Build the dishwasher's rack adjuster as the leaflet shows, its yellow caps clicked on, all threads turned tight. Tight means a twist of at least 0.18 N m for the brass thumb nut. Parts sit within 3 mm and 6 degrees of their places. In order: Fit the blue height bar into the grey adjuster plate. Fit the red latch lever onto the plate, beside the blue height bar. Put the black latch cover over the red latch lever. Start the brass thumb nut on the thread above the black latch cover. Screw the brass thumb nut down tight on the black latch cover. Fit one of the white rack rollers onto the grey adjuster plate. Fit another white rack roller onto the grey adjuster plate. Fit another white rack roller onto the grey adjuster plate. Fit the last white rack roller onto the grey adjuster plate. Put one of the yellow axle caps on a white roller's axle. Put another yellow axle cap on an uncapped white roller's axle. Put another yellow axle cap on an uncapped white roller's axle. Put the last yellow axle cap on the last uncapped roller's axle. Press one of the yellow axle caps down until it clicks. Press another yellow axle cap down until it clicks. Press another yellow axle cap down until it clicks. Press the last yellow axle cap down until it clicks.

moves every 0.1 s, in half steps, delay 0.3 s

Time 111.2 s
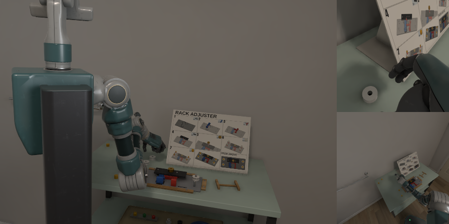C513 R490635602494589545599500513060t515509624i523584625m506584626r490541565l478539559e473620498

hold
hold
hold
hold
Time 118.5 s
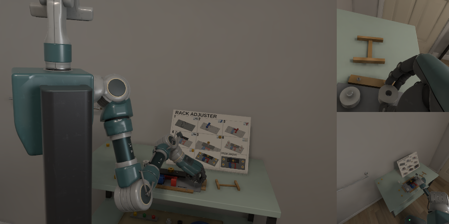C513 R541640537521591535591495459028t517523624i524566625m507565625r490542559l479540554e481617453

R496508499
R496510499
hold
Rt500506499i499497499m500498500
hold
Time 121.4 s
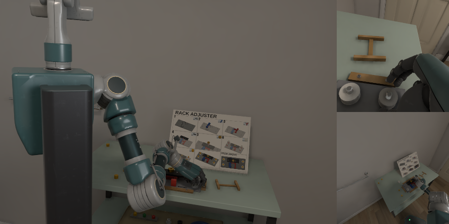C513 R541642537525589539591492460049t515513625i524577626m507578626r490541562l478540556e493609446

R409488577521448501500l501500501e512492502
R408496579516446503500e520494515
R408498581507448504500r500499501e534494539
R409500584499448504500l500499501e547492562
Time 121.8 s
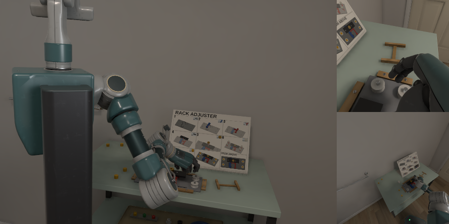C513 R528632548515583554598494482060t515509625i524584625m507585625r490541564l478540558e500604444

R408500587487448500500e553490587
R410502588480450496500r500499501e554486611
R413508583477454492500e546486621
R422516575479460493500e530488613
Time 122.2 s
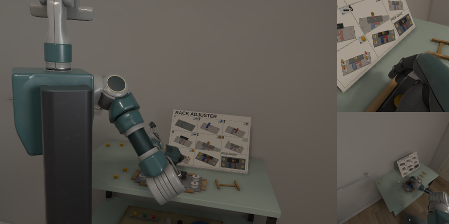C513 R509631565491579560598497518060t515509625i524584625m507585625r490541565l479540559e507603451

R438524560483470494500e512492590
R456528542491480495500e499500561
R475526523497490497500e494504532
R489514507
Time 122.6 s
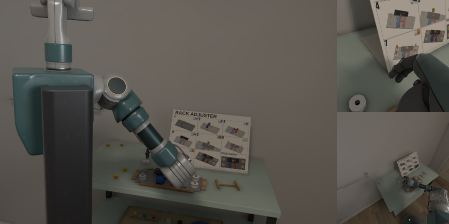C513 R491634582477588542587499550060t515509625i524584625m507585625r490540566l478539560e516600474

hold
hold
hold
hold
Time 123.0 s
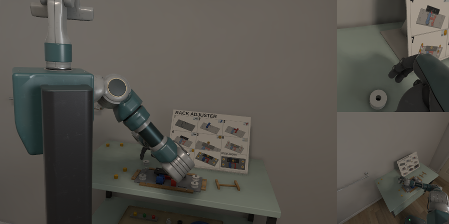C513 R485639589475590536582499558060t515509625i524584625m507585625r490540566l478539560e515601483

hold
R501498496
hold
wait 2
R492514504t500504500i500495500m500495500
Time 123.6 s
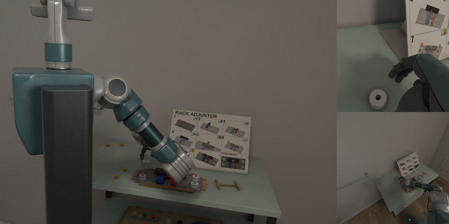C513 R485639588475590536582499557060t515509625i524584625m507585625r490540566l478539560e515601483

R488528511
R487536515t500504500i500495500m500495500
R489532515t500504500i500495500m500495500
R491526510t500504500i500495500m500495500
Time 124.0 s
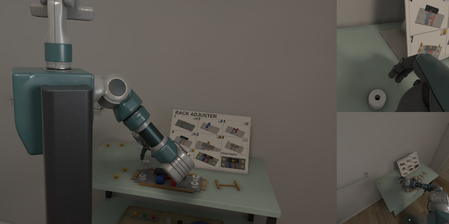C513 R485641589475590536582499557056t515511625i524582626m507582625r490540566l478539560e513602483

R492518504t500504500i500495500m500495500
R496508501500500500500t500504500i500495500m500495500
Rt500504500i500495500m500495500
Rt500505500i500495500m499495500
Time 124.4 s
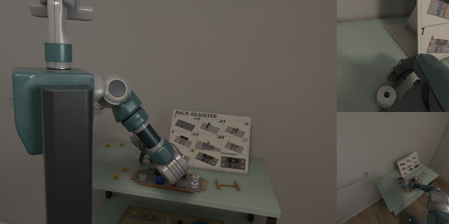C513 R483647592475590536582499557047t515515625i524576626m507577625r490540566l478539560e511604485

Rt500505500i500494500m499495500
Rt500505500i500494500m499495500
R499502497t500505500i500494500m500495500
Rt500501500i500499500m500495500
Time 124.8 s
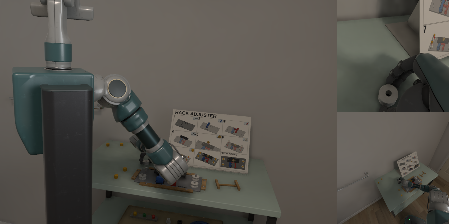C513 R483647592476590537582499557035t515521625i524570626m507571625r490540566l478539560e510605485

Rm500495500
R497496497m500495500
R497472495t500505499i499496499m500499500e515488507
R502444488t501510498i499494499m500499499r500501498l501500498e524480504
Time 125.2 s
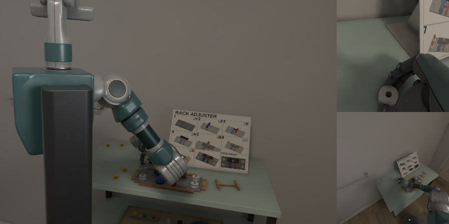C513 R483647592476590537582499557030t515522625i524567626m506567625r490540566l478539560e510605485

R511426455t501509498i500495499r500500497e534472473
R517428417t501507499i500496499l501500497e538468435
R521452385r500500497e534466397
R524482377m500497499l500501498e522468377
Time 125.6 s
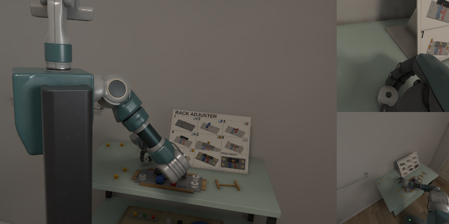C513 R483640591475590536582499557028t515523625i524566626m507566626r490540565l479539559e514601484

R517508398499500502500t501507499i499495499r500501498l500501498e506474392
R507518433t501508499r500501498e498482423
R500516468t501507499i499496499r500501498l500501498
Rt501506499m500498499l500500499
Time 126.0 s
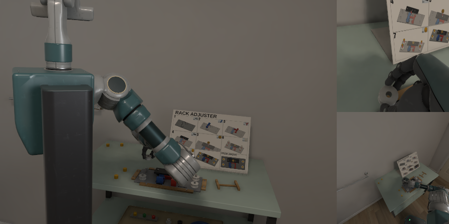C513 R487632568475590536582499558028t515523625i524566626m507566625r490540562l479540556e518595461

R498502499
hold
R497502501l501500501
R488516511499500496500
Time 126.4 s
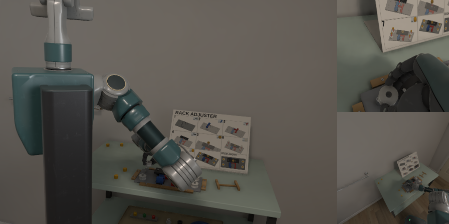C513 R488635562475590536582500558028t515523625i524566626m507566625r490541560l478540554e518594456

R482528522499498491500
R484524518
R491512508
R498508499
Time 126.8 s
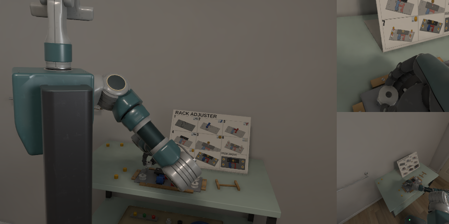C513 R487637564476590536582499558028t515523625i524566626m507566625r490541560l479540555e516597459

R501508498
R501510498
R498508499
hold
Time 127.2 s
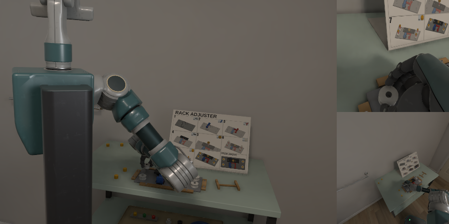C513 R486640565478591535581497558028t515523625i524566626m507566625r490541560l479540555e515598461

hold
hold
R498518499t500503500i500498500m500499500e501500503
R498532499t500499500i500499500m500499500
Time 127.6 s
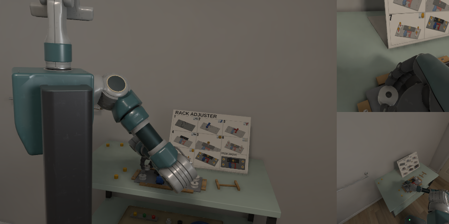C513 R486641565478591535581497558028t515523625i524566626m507566625r490541560l479540555e515598460

R498528499i500501500m500501500
Rt500499500i500502500m500502500
R498500499t500498500i500503500m500504500
R500492500t500497500i500503500m500504500
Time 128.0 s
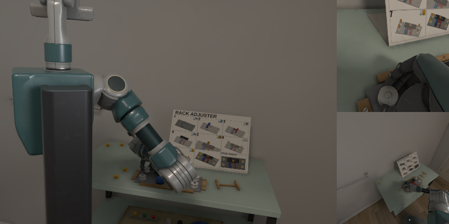C513 R486645565478591535581497558030t515521625i524566626m507565625r490541560l479540555e514599460

R496468505t500493499i500510499m500512500r500500502l500500502
R486446516503498503500i500511499m499515500r500499504e512494521
R462438544508496507500m499509501r500499505e504506550
R437446574513492511500t500499500m500503500r500499503l500500502e490522575
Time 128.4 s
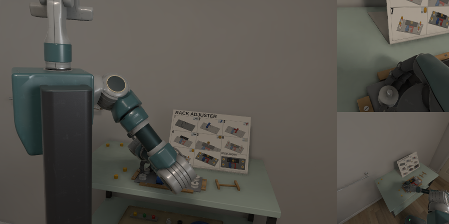C513 R486645565478591535581497558034t515519625i524569626m507568625r490541560l479540555e514599460

R420464596516490514500m500499500r500500502e472534590
R415484603516490514500e459538592
R413494604515490511500r500500501l500500501e451534596
R415496604510490508500e446528600
